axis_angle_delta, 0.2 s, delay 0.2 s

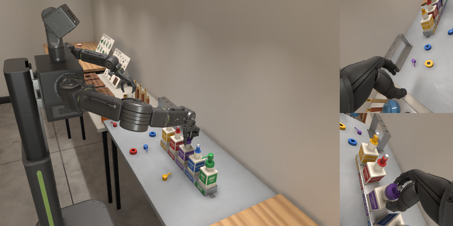R 540 -316 157, -2 -1 -100, 81 58 -2, 45, tips 13 10 104, 20 68 105, 5 68 106, -9 34 55, -18 34 49. L 454 269 203, 0 0 -100, -87 50 0, 45, tips 12 -11 104, 20 -68 105, 5 -68 106, -8 -34 55, -18 -33 50. Base. Camera -46 -1177 829, 43 78 -45, 88 -47 4

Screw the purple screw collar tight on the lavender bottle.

right position: 0.0 0.3 0.1; rotation: 0.02 0.00 1.00 53.5; gripper: 4.4; thumb: 0.0 0.1 0.0; index: 0.0 0.0 0.0; middle: 0.0 -0.1 0.0; ring: 0.0 0.0 0.0; little: 0.1 -0.1 0.1
left position: 0.0 -0.1 0.1; gripper: 4.5; thumb: 0.0 0.0 0.0; index: 0.0 0.1 0.0; middle: 0.0 0.0 0.0; ring: 0.0 0.0 0.0; little: 0.0 0.0 0.0
